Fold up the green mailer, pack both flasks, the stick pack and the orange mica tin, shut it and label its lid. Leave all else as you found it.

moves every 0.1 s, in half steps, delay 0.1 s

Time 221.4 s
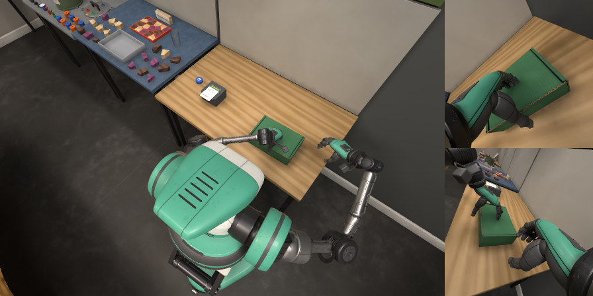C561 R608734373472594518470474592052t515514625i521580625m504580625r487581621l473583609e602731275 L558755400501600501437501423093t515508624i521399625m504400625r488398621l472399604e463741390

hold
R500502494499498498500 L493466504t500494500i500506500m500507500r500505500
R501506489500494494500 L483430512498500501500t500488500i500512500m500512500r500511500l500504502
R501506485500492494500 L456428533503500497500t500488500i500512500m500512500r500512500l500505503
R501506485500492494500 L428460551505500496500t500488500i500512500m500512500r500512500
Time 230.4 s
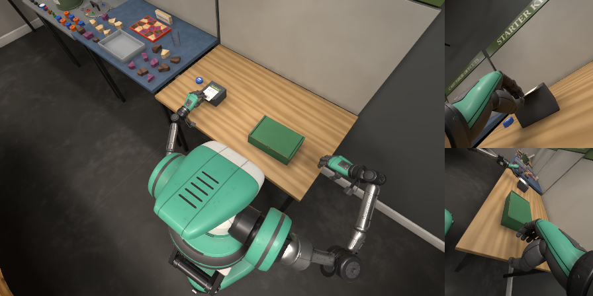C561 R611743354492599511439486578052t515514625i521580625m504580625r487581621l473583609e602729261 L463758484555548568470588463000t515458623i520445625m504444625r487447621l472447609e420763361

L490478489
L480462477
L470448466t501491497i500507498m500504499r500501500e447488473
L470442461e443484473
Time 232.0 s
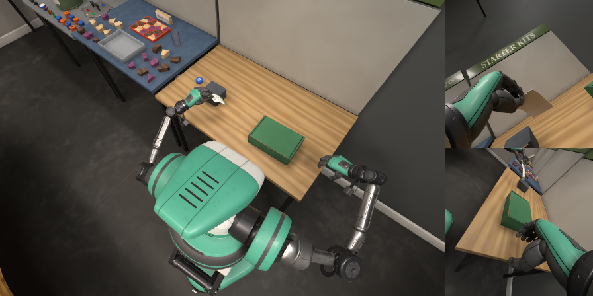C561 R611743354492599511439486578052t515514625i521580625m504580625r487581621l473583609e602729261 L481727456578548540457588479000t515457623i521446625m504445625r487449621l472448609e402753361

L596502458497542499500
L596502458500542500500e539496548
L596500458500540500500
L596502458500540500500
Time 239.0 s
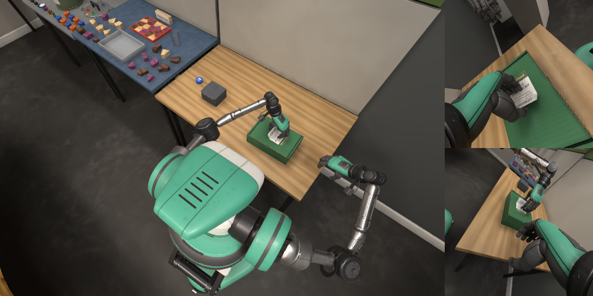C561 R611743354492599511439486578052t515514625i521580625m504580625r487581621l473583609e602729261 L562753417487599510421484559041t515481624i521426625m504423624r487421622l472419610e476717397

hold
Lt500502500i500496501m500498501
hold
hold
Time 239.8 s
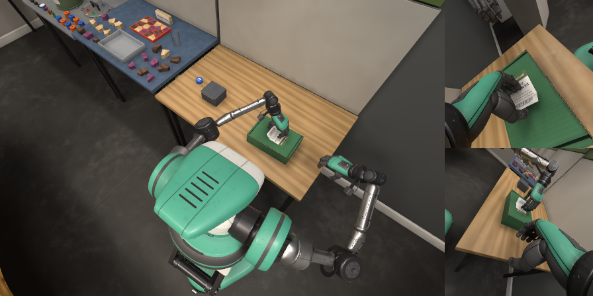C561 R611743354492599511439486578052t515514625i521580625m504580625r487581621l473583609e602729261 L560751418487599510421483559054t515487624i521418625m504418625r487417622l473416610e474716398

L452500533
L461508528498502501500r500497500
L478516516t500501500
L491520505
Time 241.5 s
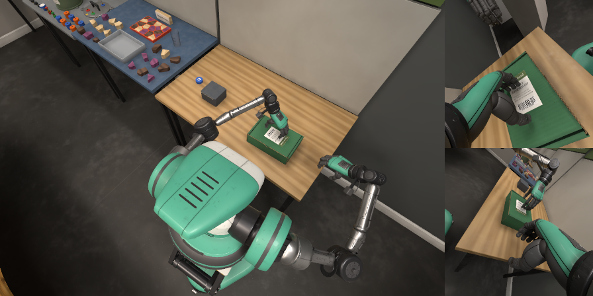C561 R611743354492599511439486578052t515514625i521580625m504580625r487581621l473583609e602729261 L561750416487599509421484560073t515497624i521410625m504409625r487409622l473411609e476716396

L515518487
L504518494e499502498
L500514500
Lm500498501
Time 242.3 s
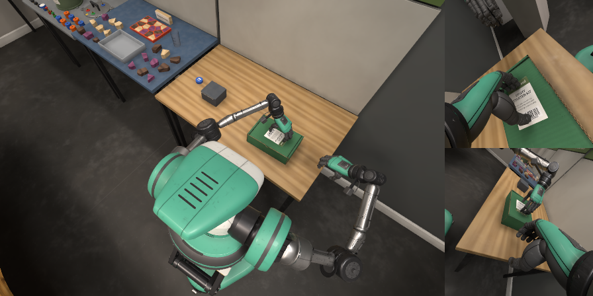C561 R611743354492599511439486578052t515514625i521580625m504580625r487581621l473583609e602729261 L564753413488599509421485560072t515497624i521409625m504411625r487408622l473410609e477717396

L487428504t500512500i500486500m500480501r500488500l499489495
L464410506t500513499i500490500r500487500l500491496
L435418507m500494500l500493497
L416432509i500498499m500500499l499494497
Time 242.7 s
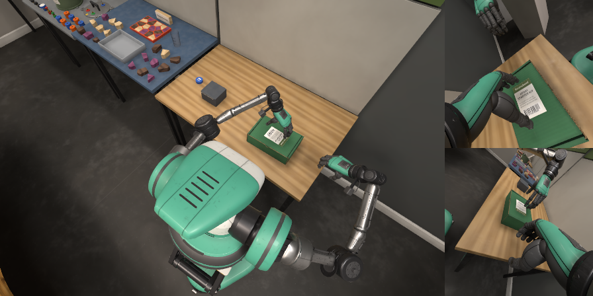C561 R611743354492599511439486578052t515514625i521580625m504580625r487581621l473583609e602729261 L557738414487599509421484560096t515511623i521396625m504392626r487394622l473401605e472712399

L411438510i500498499l499494497
L408444509m500501500e426492524
L414446507
L442466504
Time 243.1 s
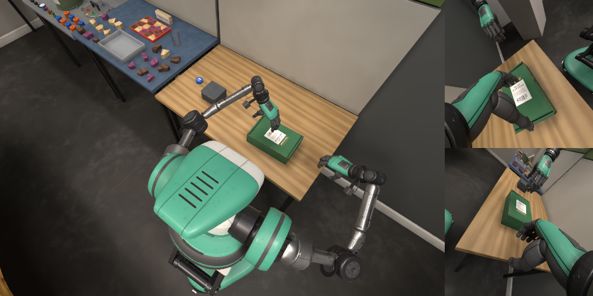C561 R611743354492599511439486578052t515514625i521580625m504580625r487581621l473583609e602729261 L539726416487599510421484560096t515512623i521395624m504394625r487393622l472396602e457711404

L478486503
L498500501
hold
hold
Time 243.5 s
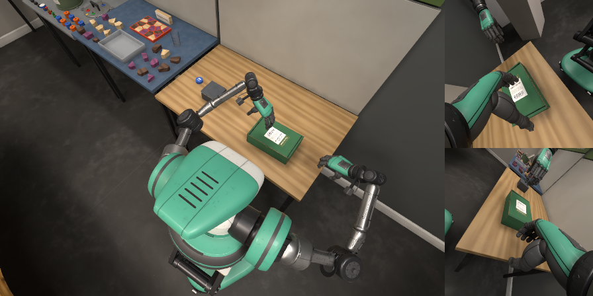C561 R611743354492599511439486578052t515514625i521580625m504580625r487581621l473583609e602729261 L536724416487599509422484560096t515512623i521394624m504394626r487393622l472395602e456711405

hold
hold
hold
hold
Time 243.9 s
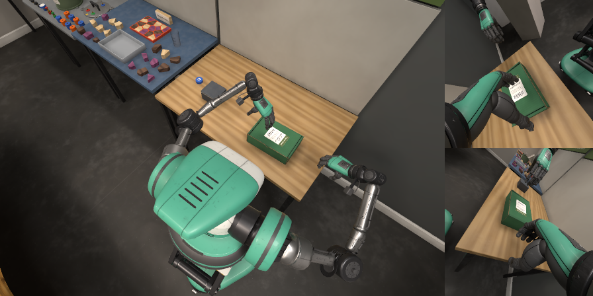C561 R611743354492599511439486578052t515514625i521580625m504580625r487581621l473583609e602729261 L536724416487599509422484560096t515512623i521394624m504394626r487393622l472395602e456711405

hold
hold
hold
hold
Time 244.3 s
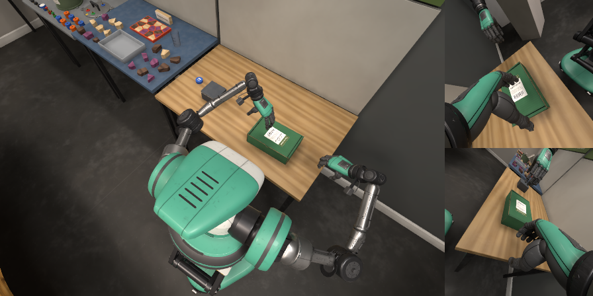C561 R611743354492599511439486578052t515514625i521580625m504580625r487581621l473583609e602729261 L536724416487599509422484560096t515512623i521394624m504394626r487393622l472395602e456711405

hold
hold
hold
hold
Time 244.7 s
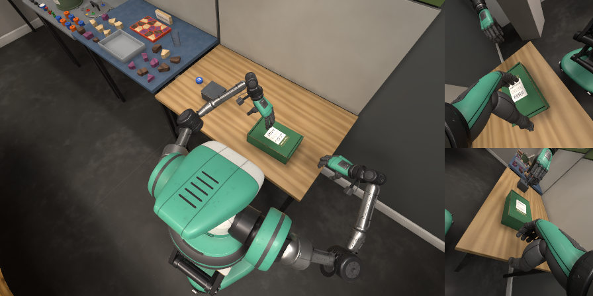C561 R611743354492599511439486578052t515514625i521580625m504580625r487581621l473583609e602729261 L536724416487599509422484560096t515512623i521394624m504394626r487393622l472395602e456711405

done
